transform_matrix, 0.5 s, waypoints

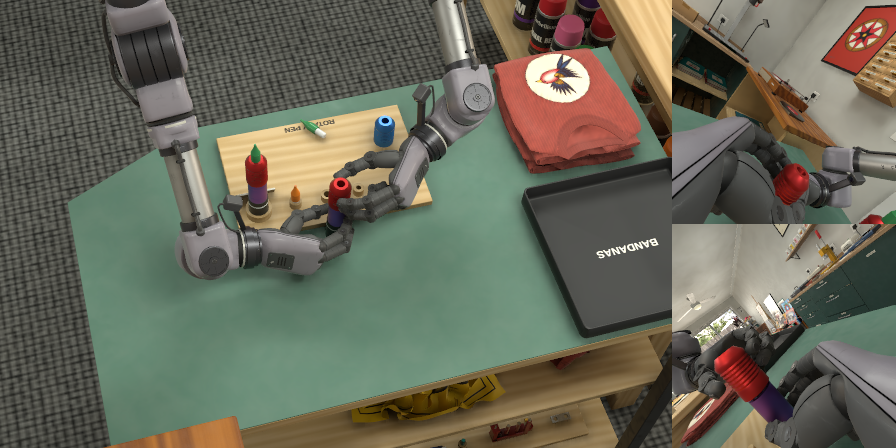R 244 52 859, -59 77 -23, 79 61 1, 23, tips 16 28 124, 22 66 125, 5 65 125, -12 43 55, -28 40 51. L 240 66 925, -12 -96 -25, -99 13 -1, 37, tips 15 -23 124, 23 -76 125, 5 -75 125, -11 -40 62, -27 -38 56. Base. Camera 1181 -223 2321, -53 16 -83, 25 97 3
right matrix: -0.144 0.795 -0.589 0.244 0.177 0.607 0.775 0.052 0.974 0.007 -0.228 0.859; gripper: 0.023; thumb: 0.016 0.028 0.124; index: 0.022 0.066 0.125; middle: 0.005 0.065 0.125; ring: -0.012 0.043 0.055; little: -0.028 0.040 0.051
left matrix: -0.037 -0.992 -0.120 0.240 -0.243 0.125 -0.962 0.066 0.969 -0.007 -0.246 0.925; gripper: 0.037; thumb: 0.015 -0.023 0.124; index: 0.023 -0.076 0.125; middle: 0.005 -0.075 0.125; ring: -0.011 -0.040 0.062; little: -0.027 -0.038 0.056
base: 0.000 0.000 0.000

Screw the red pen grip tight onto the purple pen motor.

right matrix: -0.138 0.795 -0.591 0.242 0.182 0.607 0.774 0.051 0.974 0.000 -0.228 0.858; gripper: 0.008; thumb: 0.024 0.074 0.098; index: 0.020 0.042 0.116; middle: 0.005 0.043 0.114; ring: -0.012 0.042 0.056
left matrix: 0.158 -0.750 0.643 0.234 -0.181 -0.662 -0.728 0.063 0.971 -0.001 -0.240 0.923; gripper: 0.032; thumb: 0.015 -0.026 0.125; index: 0.023 -0.071 0.125; middle: 0.005 -0.074 0.125; ring: -0.011 -0.040 0.066; little: -0.027 -0.038 0.059
